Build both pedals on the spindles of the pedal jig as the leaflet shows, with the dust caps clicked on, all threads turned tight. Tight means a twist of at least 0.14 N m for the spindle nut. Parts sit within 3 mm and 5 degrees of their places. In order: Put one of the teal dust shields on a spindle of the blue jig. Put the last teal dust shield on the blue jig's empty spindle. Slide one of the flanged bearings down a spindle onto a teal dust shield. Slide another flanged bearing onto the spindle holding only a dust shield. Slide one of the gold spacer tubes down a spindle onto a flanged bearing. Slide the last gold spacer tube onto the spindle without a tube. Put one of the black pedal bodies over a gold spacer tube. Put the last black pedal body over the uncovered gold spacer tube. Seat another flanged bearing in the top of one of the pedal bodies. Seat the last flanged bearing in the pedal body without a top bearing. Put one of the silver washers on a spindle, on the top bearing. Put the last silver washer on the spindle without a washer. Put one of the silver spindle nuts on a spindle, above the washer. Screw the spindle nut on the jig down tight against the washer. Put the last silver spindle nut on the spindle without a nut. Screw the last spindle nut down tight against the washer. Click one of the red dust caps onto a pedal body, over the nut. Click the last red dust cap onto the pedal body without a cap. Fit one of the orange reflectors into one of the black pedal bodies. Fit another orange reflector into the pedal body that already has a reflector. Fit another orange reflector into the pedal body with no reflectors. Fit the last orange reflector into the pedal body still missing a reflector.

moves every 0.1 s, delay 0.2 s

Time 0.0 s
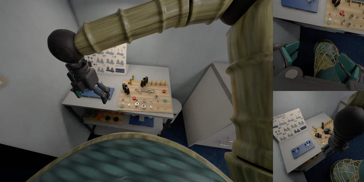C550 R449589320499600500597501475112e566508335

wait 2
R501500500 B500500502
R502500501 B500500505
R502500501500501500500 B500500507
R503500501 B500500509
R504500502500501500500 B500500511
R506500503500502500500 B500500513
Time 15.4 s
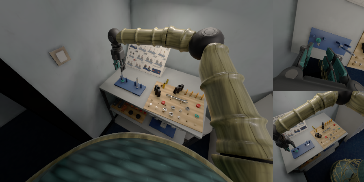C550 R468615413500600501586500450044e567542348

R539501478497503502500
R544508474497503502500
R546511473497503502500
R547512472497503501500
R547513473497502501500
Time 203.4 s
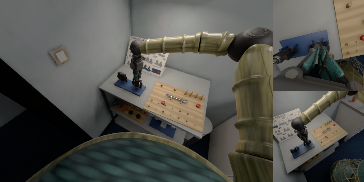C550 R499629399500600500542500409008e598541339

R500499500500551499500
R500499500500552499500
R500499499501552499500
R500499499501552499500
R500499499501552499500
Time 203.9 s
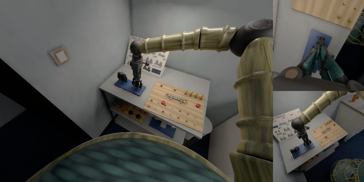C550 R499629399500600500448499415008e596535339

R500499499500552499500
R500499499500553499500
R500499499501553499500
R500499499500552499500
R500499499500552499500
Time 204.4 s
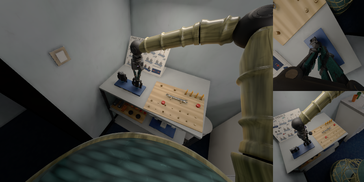C550 R499629399499600500400499498008e591526337

R500499499500552499500
R500499499500552499500
R500499499500553498500
R500499499500550499500e477476493
R500499499500539499500
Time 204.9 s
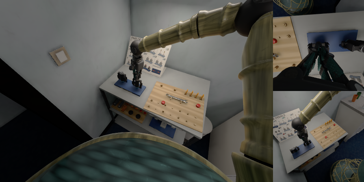C550 R499629399499600500445500583008e584516335

R500499499500527498500
R500499499500514499500
hold
hold
R500499499500499499512
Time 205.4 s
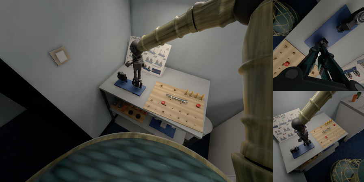C550 R499629399499600500496500600008e576508332

hold
hold
R500500500500500500500
R500500500500496500500
R500500500500484500500
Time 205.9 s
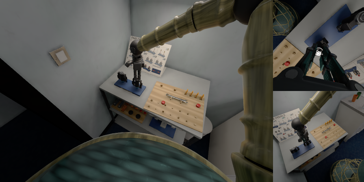C550 R499629399500600500496500600020e575507333

R500500500500470500500
R500500500499458500500
R500500500499451500500
R500500501500449501500
R499500500500448501500
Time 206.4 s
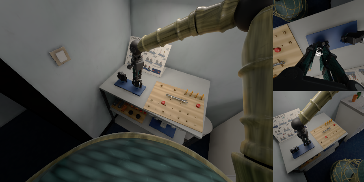C550 R499629399500600500447501585020e580512334

R500500499500448500500
R500500500499448500500
R500500500499448500500
R499500500500448501500
R499500500500448501500
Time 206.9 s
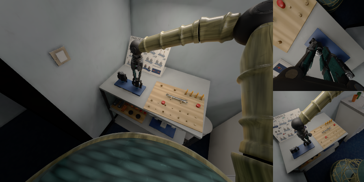C550 R499629399500600500400500501020e589524337

R500500500499448500500
R500500500499449500500
R499500500499449500500
R500500500500448500500
R500500499500448501500
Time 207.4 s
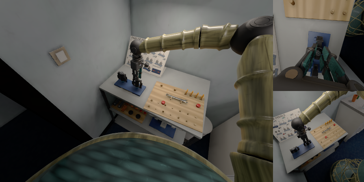C550 R499629399500600500444500417020e595533338

R500500500500448501500
R500500500499448500500
R499501500499448500500
R499500500500448500500
R500500499500449500500
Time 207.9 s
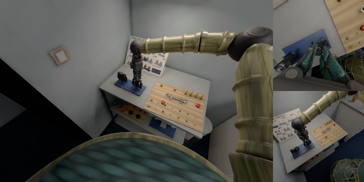C550 R499629399500600500540500408020e598541339

R500499500500451500500
R499500500499451500500
R499500500499450500500
R500500500500451500500
R501500500500452501500
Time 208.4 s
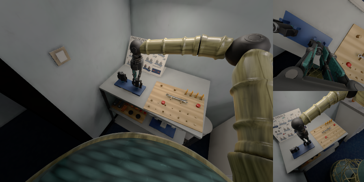C550 R499629399500600500598500480020e600546340

R500500499499459500500
R499500500500469500500
R499500500500483500500
R500500500500494500500
hold
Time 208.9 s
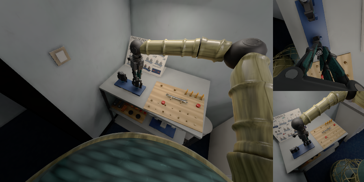C550 R499629399500600500585500552020e601550340

hold
R500500500500501500480
hold
R500499500500500500500
hold
hold
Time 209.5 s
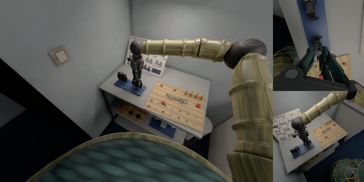C550 R499629399500600500584500554009e601550340

hold
R500499500500506500500
R500499500500519500500
R500499500500532499500e499497500
R500499500501542499500
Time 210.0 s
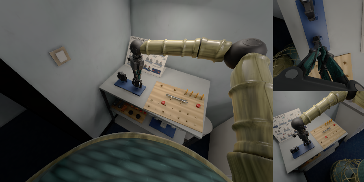C550 R499629399500600500588501547008e601550340

R500499500501547500500
R500499500500549500500
R500499500500549499500
R500499499501549499500
R500499500501550499500
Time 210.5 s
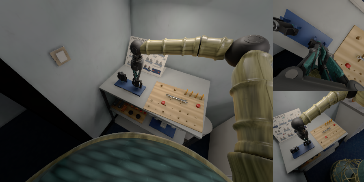C550 R499629399500600500594500466008e600547340

R500499500500551499500
R500499500501552499500
R500499499501552499500
R500499500500552499500
R500499500500551499500
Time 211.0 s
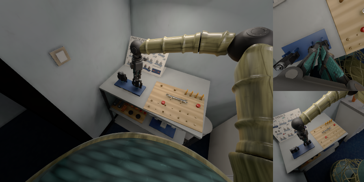C550 R499629399500600500524500403008e598541339

R500499499501552499500
R500499499501552499500
R500499499500552499500
R500499499500552499500
R500499499501552499500e491486498
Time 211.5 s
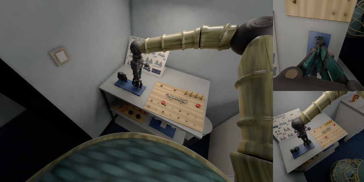C550 R499629399499600500425499434008e594532338

R500499499501552499500
R500499499500552499500
R500499499500552499500
R500499499500552499500
R500499499500551499500
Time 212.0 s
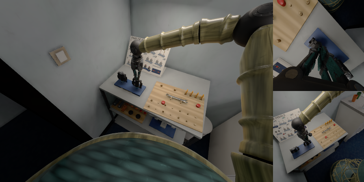C550 R499629399499600500402499518008e590525337

R500499499500551499500
R500499499500552498500
R500499499500550498500
R500499499500540499500
R500499499500529499500
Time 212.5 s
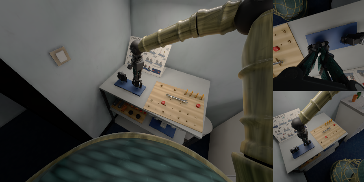C550 R499629399499600500461500592008e583515335

R500499499500515499500
hold
R500499499500500499500
hold
R500499499500500499512
hold
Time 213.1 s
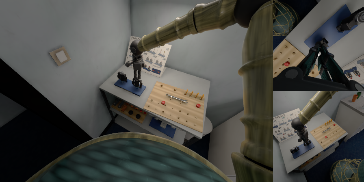C550 R499629399499600500496500600008e578510333

R500499499500499500500
R500500500
R500500500500497500500
R499500500500485500500
R499500500500471500500
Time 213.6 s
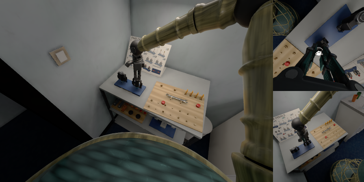C550 R499629399500600500495500600020e578510333

R501500500500459500500
R501500500500452500500
R500500500499449500500
R499500500499448500500
R499500500499448501500
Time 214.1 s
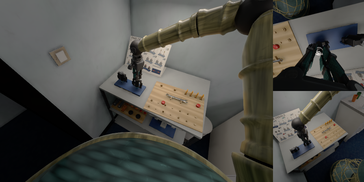C550 R499629399500600500440500580020e584516335

R500500500500448501500
R500500500500448501500
R499500499499448500500
R500500500500449500500
R500500500500448500500
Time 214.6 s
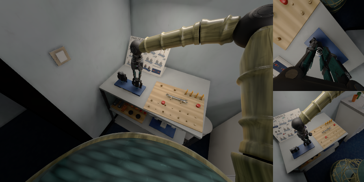C550 R499629399500600500400500493020e591527337

R500500500499448500500
R499500500499448500500
R499500500500448501500
R500500500500448501500
R500500500499448500500
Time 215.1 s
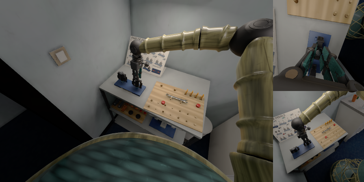C550 R499629399500600500451500413020e596536339

R500501500499448500500
R499500500500448500500
R500500499500449500500
R500500499500450500500
R499499500499450500500
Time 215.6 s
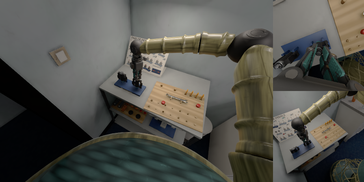C550 R499629399500600500547500412020e599543339

R499500500499450500500
R500500500500451500500
R500500500500451501500
R500500500499451500500
R500500500499458500500
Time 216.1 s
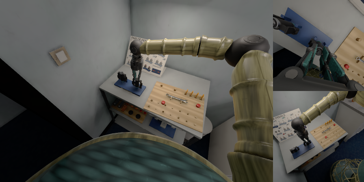C550 R499629399500600500600500497020e601549340

R499500500500468500500
R500500500500481500500
hold
hold
R500500500500500500480
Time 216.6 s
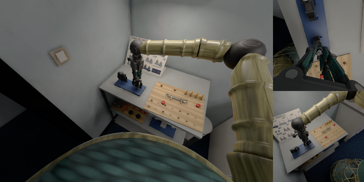C550 R499629399500600500585500553020e601551340

hold
hold
hold
R499499500500501500500
R499499500501511500500
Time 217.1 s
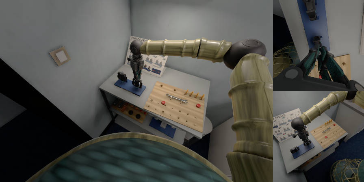C550 R499629399500600500584500554008e601551340

R500499500501525500500e500499500
R500499500500537500500
R500499500500545500500
R500499500501548499500
R500499500501549499500
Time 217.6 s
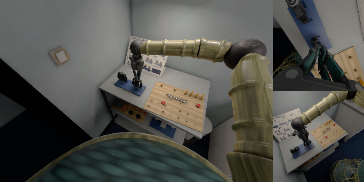C550 R499629399500600500597500522008e601550340

R500499500501549500500
R500499500501549500500
R500499500500550499500
R500499500500551499500
R500499500501552499500
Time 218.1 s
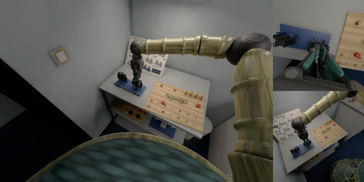C550 R499629399499600500576500435008e600545340

R500499499501552499500
R500499500501552499500
R500499500501552499500
R500499500500552499500
R500499499500552499500
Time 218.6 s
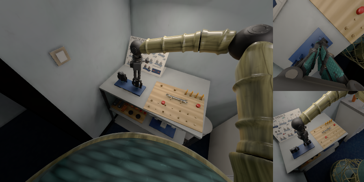C550 R499629399500600500487500401008e597538339

R500499499501552499500e494487498
R500499499501552499500
R500499499501552499500
R500499499500552499500
R500499499500552499500
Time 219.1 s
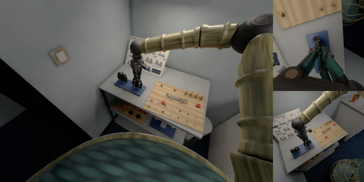C550 R499629399499600500410499457008e594531338

R500499499500552499500
R500499499500552499500
R500499499500551499500
R500499499500551498500
R500499499500552498500
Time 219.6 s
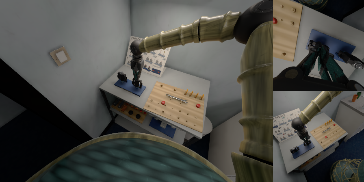C550 R499629399499600500415499553008e588522336

R500499499500547499500
R500499499500537499500
R500499499500523499500
R500499499500510499500
R500499499500502499500
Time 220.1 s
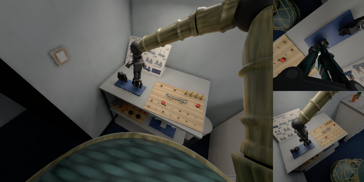C550 R499629399499600500487500599008e580512334

hold
hold
R500499499500499499512
hold
hold
hold
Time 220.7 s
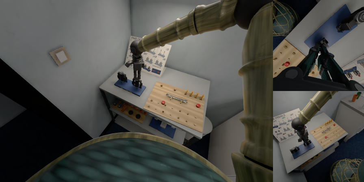C550 R499629399499600500496500600008e579511333

R500500500500493500500
R500500500500480500500
R500500500500466500500
R500500500500455501500
R500500500499450500500
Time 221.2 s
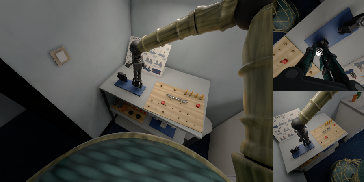C550 R499629399500600500482500598020e580512334

R500500500499449500500
R499500500499448501500
R499500500500448501500
R500500500500448500500
R500500500500448500500
